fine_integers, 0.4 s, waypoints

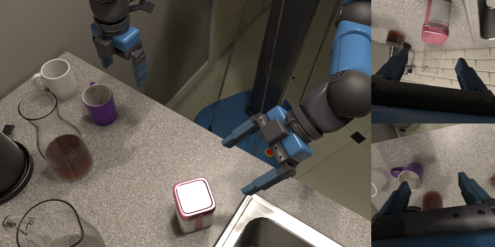R 621 -149 205, 0 0 -100, 0 100 0, 94. L 682 193 204, 58 -47 -66, 63 78 0, 94. Camera 977 279 745, -47 -34 -81, -57 82 -1
62122,-14910,20455,0,31402,1,9400,68248,19274,20355,7686,21870,-3497,9356

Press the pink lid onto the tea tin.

done
